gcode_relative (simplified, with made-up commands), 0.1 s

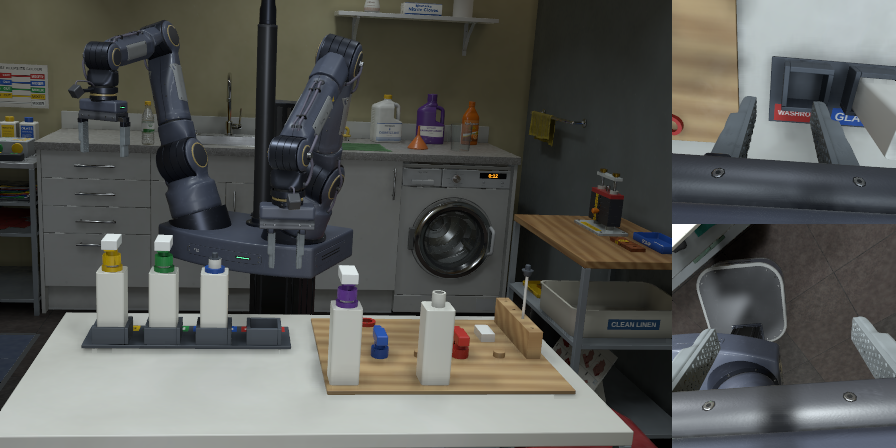R 307 -259 356, 0 0 -100, 0 -100 0, 110. L 443 313 193, 1 0 -100, 50 -87 0, 44. Base. Camera 1867 1035 635, -90 -39 -22, -40 91 5

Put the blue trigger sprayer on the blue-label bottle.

T2 G91 G1 X-6.9 Y25.4 Z-13.4
